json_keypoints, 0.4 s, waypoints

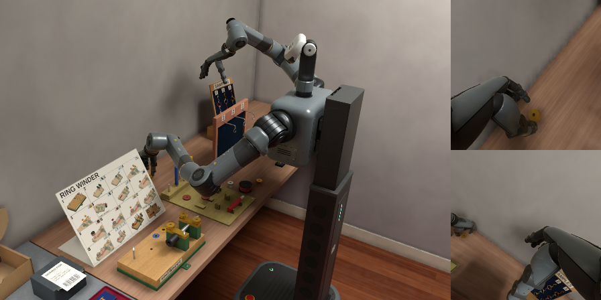R 501 -67 432, 0 0 -100, 100 0 0, 96, tips 17 -13 122, 29 106 123, 6 107 125, -18 107 121. L 653 217 44, -1 -1 -100, -95 31 1, 26, tips 17 -18 124, 26 -75 125, 6 -44 75, -13 -40 66. Base. Camera -501 1527 1069, 44 -76 -47, -85 -52 4
{"right": {"points": [500.6, -67.4, 551.5, 442.6, -67.4, 431.6, 558.6, -67.4, 431.5], "thumb": [16.8, -12.7, 121.9], "index": [29.1, 106.0, 123.5], "middle": [5.6, 107.0, 124.6], "ring": [-18.0, 106.8, 121.1]}, "left": {"points": [654.7, 217.9, 164.5, 631.8, 223.8, 44.6, 675.1, 209.7, 44.3], "thumb": [16.9, -17.5, 123.8], "index": [26.1, -75.2, 125.2], "middle": [5.6, -44.0, 74.9], "ring": [-13.1, -40.2, 66.3]}, "base": [0.0, 0.0, 0.000]}

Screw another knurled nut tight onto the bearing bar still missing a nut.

{"right": {"points": [500.6, -67.3, 551.6, 442.6, -67.3, 431.6, 558.6, -67.3, 431.6]}, "left": {"points": [655.6, 220.6, 136.5, 632.8, 227.3, 16.7, 676.5, 213.5, 16.4], "thumb": [16.9, -17.3, 123.8], "index": [25.5, -74.8, 125.1], "middle": [5.6, -44.0, 75.0], "ring": [-13.3, -40.3, 65.8]}}
